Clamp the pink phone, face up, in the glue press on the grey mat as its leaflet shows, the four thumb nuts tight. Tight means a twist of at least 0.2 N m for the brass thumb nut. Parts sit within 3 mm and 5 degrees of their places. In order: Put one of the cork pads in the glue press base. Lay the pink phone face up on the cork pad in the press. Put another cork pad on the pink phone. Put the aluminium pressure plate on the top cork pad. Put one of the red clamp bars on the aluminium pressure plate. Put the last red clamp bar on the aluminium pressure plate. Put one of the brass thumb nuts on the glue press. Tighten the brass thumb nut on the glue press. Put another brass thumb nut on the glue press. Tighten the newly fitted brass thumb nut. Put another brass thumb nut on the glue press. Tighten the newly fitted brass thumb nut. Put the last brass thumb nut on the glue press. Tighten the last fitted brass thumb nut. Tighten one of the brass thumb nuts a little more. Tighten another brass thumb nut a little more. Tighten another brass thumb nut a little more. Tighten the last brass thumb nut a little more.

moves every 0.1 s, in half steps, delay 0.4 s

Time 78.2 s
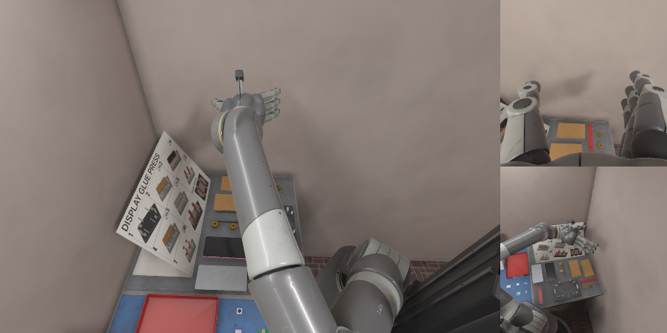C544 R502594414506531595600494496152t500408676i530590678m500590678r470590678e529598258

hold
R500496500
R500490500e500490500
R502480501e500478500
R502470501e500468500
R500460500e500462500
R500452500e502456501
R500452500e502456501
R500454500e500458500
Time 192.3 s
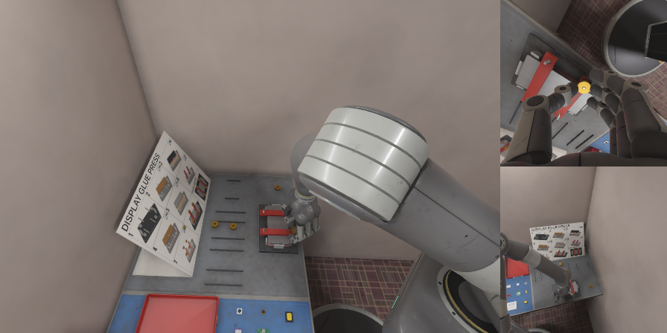C544 R546685365500600500544500410020t500478676i530519678m500522678r470518678e531546297

R492480501500490500500t500502500m500498500
R478460506500480500500t500499500m500501500
R442462513500452500500t500495500i500503500m500505500r500505500
R405478518500422500500t500490500i500509500m500509500r500511500
R386488520500406500500
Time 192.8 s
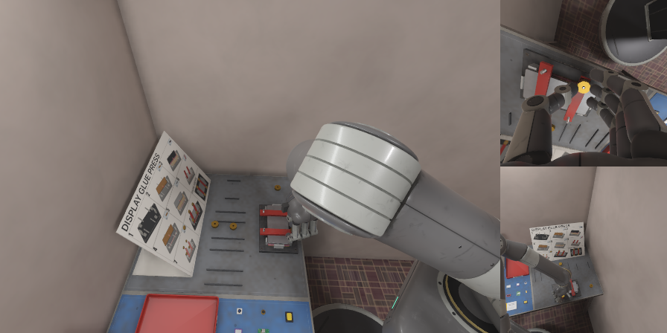C544 R546685365500600500530500405020t500478676i530519678m500522678r470517678e530548296

R382492522500402500500
R383492524500404500500t500497500i500503500
R383496524502404501500
R390508521500408503500
R404522517500420503500
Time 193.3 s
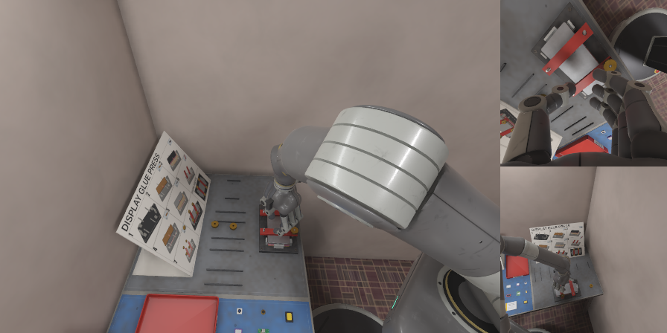C544 R527677369500600500576500435031t500472676i530525678m500527678r470525678e533543295

R437544512500448503500
R471560505500476503500
R492554501
R500536500e489524504
R503518500
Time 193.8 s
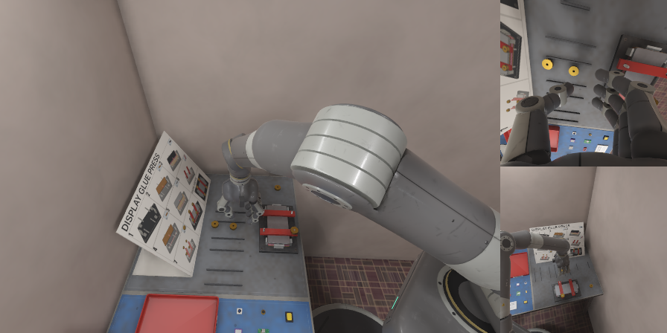C544 R497679375501600500598499517036t500470676i530528678m500529678r470528678e530549305

hold
hold
R501500498500500500500
R500502500
R500514500
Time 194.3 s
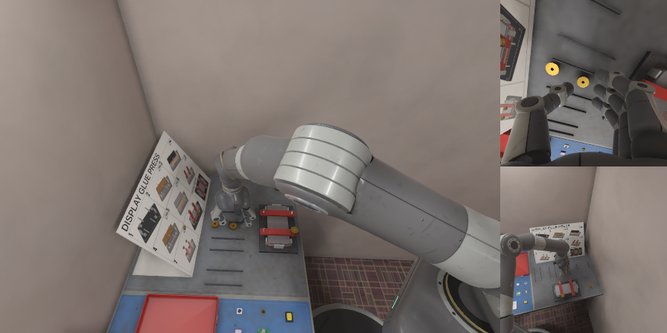C544 R493690376500600500596500528036t500470676i530528678m500529678r470528678e527558308

R500524500500502500500
R500526500
R500522500
R500516500
R503512500
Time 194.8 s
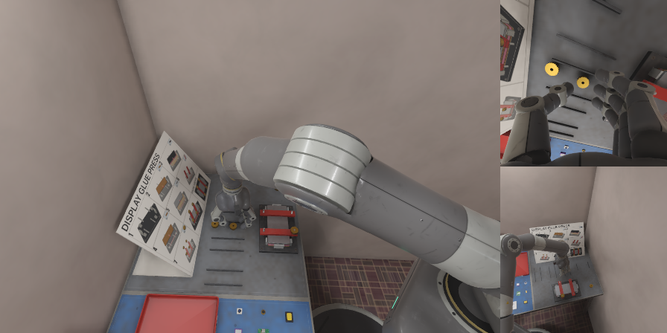C544 R493691375500600500596500528036t500470676i530528678m500529678r470528678e527558308

hold
R500502500
hold
Rt500508500i500492500m500492500r500492500
Rt500502500i500499500m500499500r500499500
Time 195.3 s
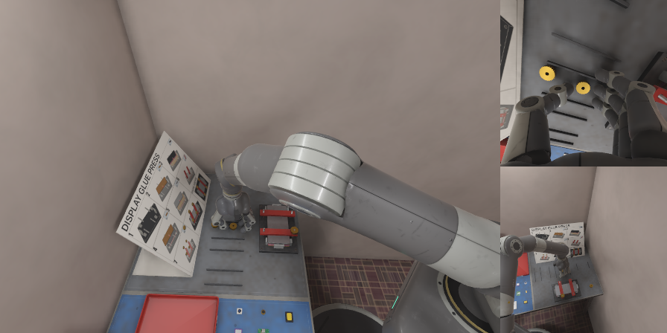C544 R493697375500600500596500527036t500470676i530528678m500529678r470528678e525562309

Rt500505499i500498500m500498500r500498500
Rt500505500i500495500m500495500r500496500
Ri500495500m500495500r500496500
Rt500499500m500495500r500496500
Rt500499500i500500501m500499500r500499500
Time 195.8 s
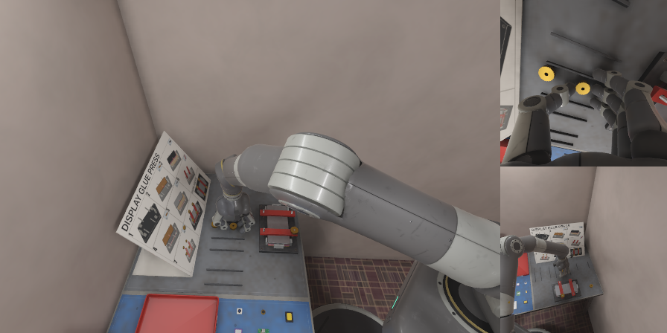C544 R493697375500600500596500527029t500473676i530525678m500525678r470525678e525562310

Rt500503499i500499500m500498499
Rt500507498i500498499m500497498r500498499
Rt500509497i500497498m500496498
Rt500507498m500495499
Rm500494499r500498500
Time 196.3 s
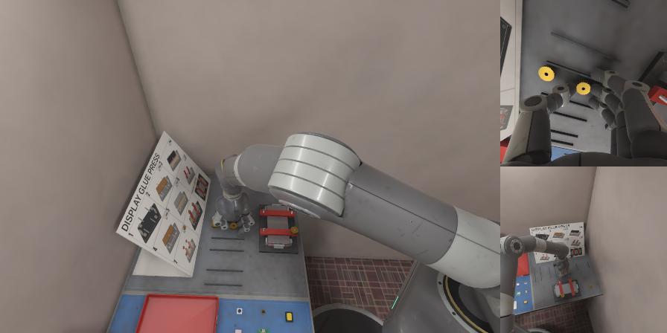C544 R493697375500600500596500527025t500475676i530521678m500522678r470521678e525562310

Ri500499500m500493498
Rm500492498
hold
Ri500499500
hold
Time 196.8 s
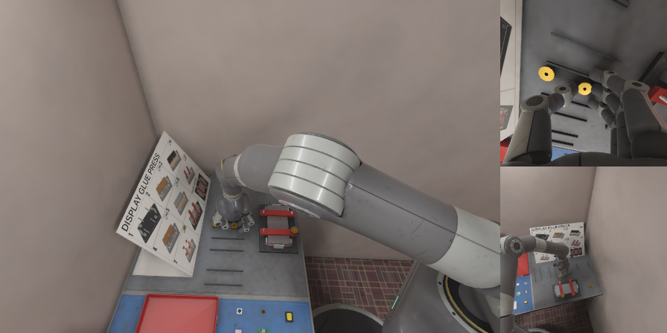C544 R493697375500600500596500527022t500479675i530518677m500524679r470519677e525562310

R500486500
R500462500
R504434501500490500500
R514412501500470500500
R526424505500446500500
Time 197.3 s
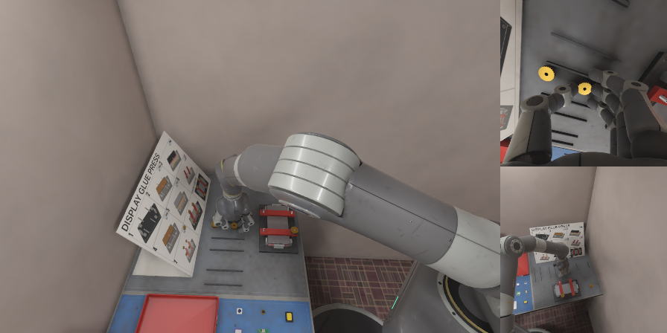C544 R493697375500600500596500527022t500478675i530517677m500524679r470518677e525562310

R538460507498422499500
R543488510498406499500
R543496510498402499500
R545496507498404499500
R545496507500404500500
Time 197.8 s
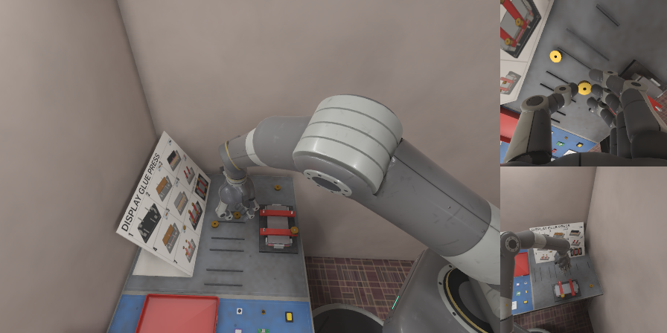C544 R497679376499600500583500555022t500478675i530517677m500524679r470518677e532548309

R544496509500404500500
R544496509498404499500
R545498507498402499500
R545498507500402500500
R544496509500404500500
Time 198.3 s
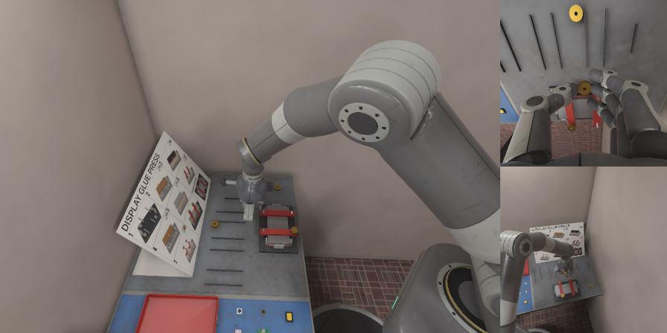C544 R509678378500600500505500600022t500478675i530517677m500523679r470518677e544537321

R544496509500404500500
R544498509498404499500m500491497
R544498509498404499500
R544496509500404500500
R545496507500404500500
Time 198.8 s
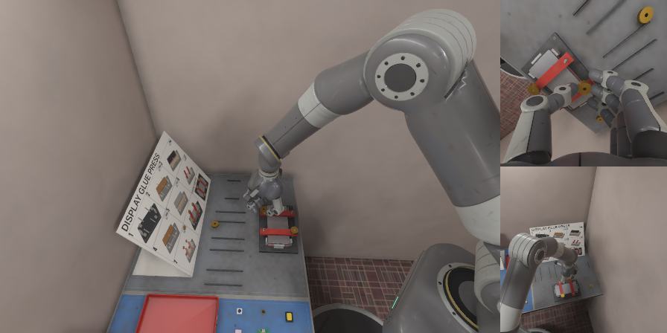C544 R521678380500600500422500563022t500478675i530517677m500523679r470518677e557531332

R545496507500404500500
R545498507498404499500e549492525
R542498507498404499500e548494522
R542498507500406500500e548494522
R538500507500418500500e544496521
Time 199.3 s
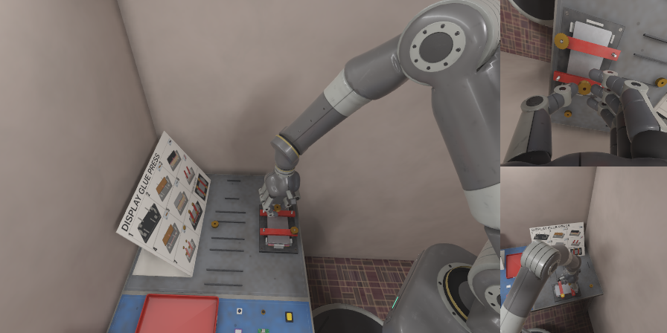C544 R533677383500600500403500475022t500478675i530517677m500523678r470518677e571527341

R531506506500432500500e535502520
R522514504500450500500e521508519
R512522501498472499500e507514518
R504520501500490500500e497512513
R500510500500498500500e496506505
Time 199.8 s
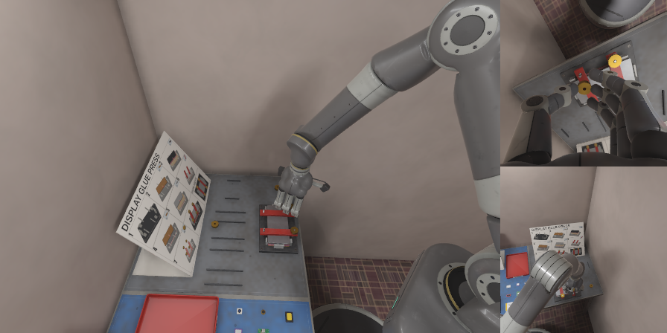C544 R545677385500600500456500410022t500478675i530517677m500523678r470518677e585525348

R501502498e497500500
hold
hold
R500504503
R501510506502500501500
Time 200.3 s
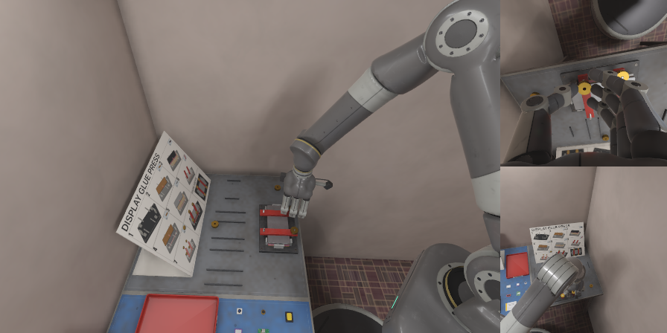C544 R547681385500600500474500403022t500478675i530517677m500523678r470518677e587528352

R500512503
R500510500
hold
hold
hold
R500506500500548500500t500506498i500499500m500491497r500499499
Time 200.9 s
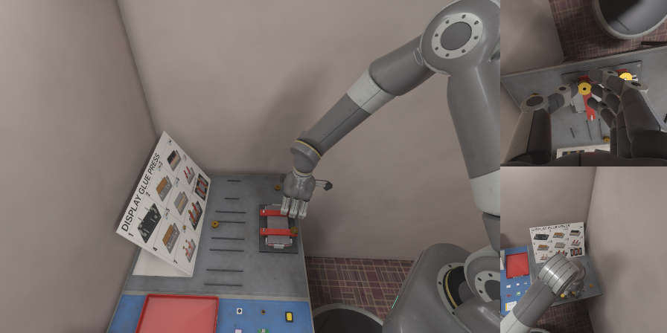C544 R547683386500600501474500403021t500478675i530517677m500523678r470518677e586529352

R500512500499598502500m500490497
R498510499500616500500
R500504497498616499500r500499500
R500500497500616500500t500507498
R498500499500616500500
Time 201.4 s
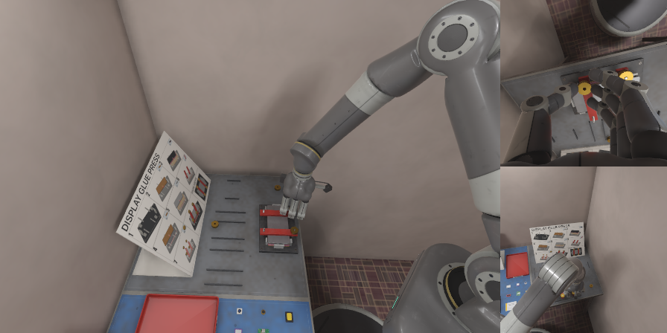C544 R547684386500600501460500408021t500478675i530517677m500523678r470518677e584529352

R498500499500616500500
R498500499500616500500e458502470
R498500499500616500500
R498500499500616500500
R500500500500614500500
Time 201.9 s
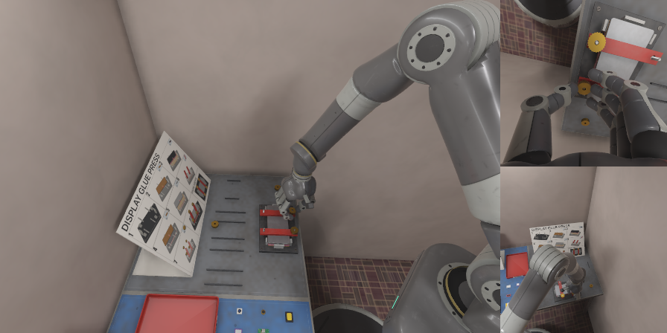C544 R547685385500600500400500496021t500478675i530516677m500522678r470516676e574529346

R500500500500616500500
R500500500500616500500
R500500500500614500500
R500500500500614500500
R500500500501616498500
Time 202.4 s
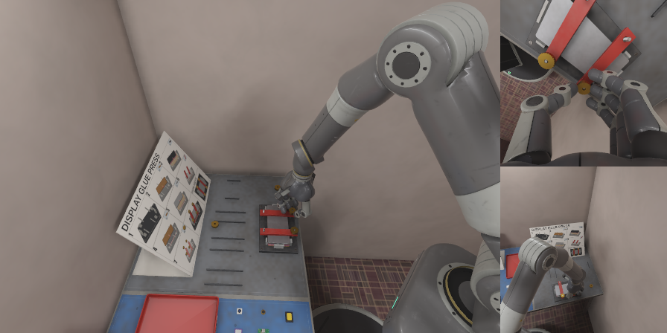C544 R547685385500600500453500588021t500478675i530516677m500522678r470516676e563530339

R500500500501616498500e448526460
R502502501500616500500
R502502501500616500500
R502500501501614498500
R502500501501616498500
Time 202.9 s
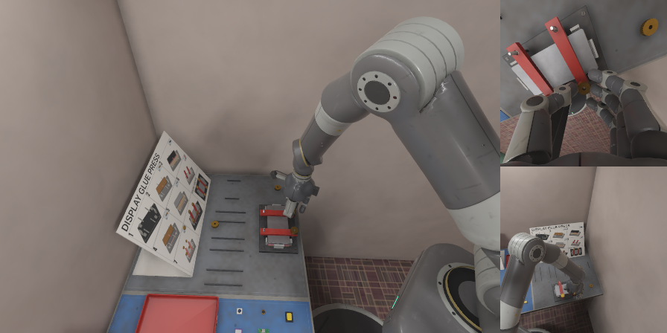C544 R547685385500600500559500581021t500478675i530516677m500522678r470516676e552534330

R503502500500616500500
R503502500500614500500
R503502500500612500500t500506498i500499500m500493498
R501502498500610500500t500502499i500499500m500497499
R501502498498604499500t500499500i500501500m500501500r500501500
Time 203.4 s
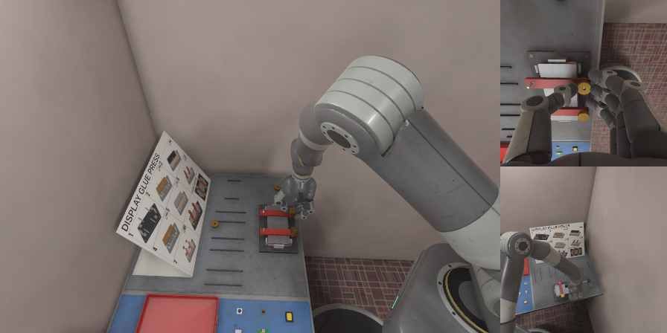C544 R547685385500600500598500482021t500478676i530516677m500522678r470516676e539543319

R501502498500534497500t500498500i500503500m500502500r500502500
R501502498501444498500t500497500i500505500m500504500r500504500
R503500500500398500500t500497500i500505500m500504500r500505500
R502498501499388502500t500497500m500502500
R498498499500388500500r500502500
